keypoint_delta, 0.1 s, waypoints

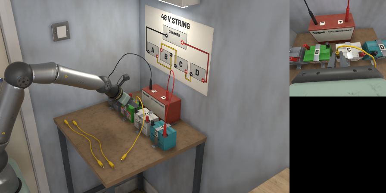R -54 793 1332, 59 70 40, 57 -1 -82, 11. Camera 1722, 0 49 87, 100 1 0

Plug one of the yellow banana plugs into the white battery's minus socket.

R502514501502504489490504507
